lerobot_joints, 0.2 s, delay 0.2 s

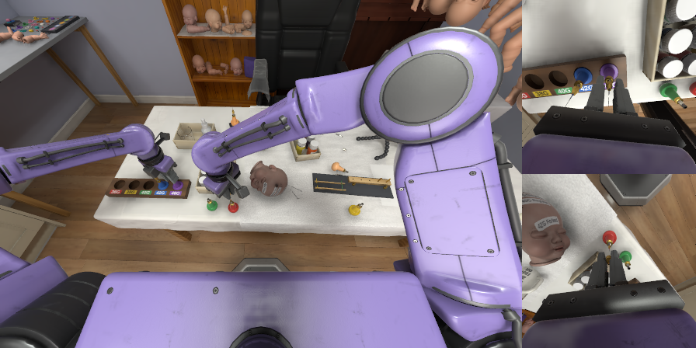R joints 133 -13 55 97 -25 -60 38, 364 105 144, 0 0 -100, -83 56 0, 10. L joints 131 63 30 112 -60 -75 -142, 453 338 88, 0 0 -100, -34 -94 0, 20. Torso joints 701. Base. Head 0 58. Camera 119 0 652, 53 0 -85, 0 -100 0
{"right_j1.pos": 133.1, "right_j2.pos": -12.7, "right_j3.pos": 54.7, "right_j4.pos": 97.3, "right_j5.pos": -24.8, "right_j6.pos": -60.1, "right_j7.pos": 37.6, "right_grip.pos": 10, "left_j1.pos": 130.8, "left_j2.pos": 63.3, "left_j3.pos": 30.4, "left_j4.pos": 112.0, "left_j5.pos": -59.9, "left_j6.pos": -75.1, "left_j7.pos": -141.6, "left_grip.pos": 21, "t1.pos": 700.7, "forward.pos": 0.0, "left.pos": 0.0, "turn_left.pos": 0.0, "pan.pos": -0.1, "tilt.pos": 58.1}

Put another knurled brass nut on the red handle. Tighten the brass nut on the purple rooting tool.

{"right_j1.pos": 131.4, "right_j2.pos": -14.3, "right_j3.pos": 53.3, "right_j4.pos": 96.8, "right_j5.pos": -26.3, "right_j6.pos": -57.8, "right_j7.pos": 37.4, "right_grip.pos": 0, "left_j1.pos": 134.1, "left_j2.pos": 60.7, "left_j3.pos": 25.9, "left_j4.pos": 111.9, "left_j5.pos": -58.4, "left_j6.pos": -71.9, "left_j7.pos": -112.6, "left_grip.pos": 21, "t1.pos": 700.0, "forward.pos": 0.1, "left.pos": 0.0, "turn_left.pos": 0.0, "pan.pos": -0.1, "tilt.pos": 57.9}
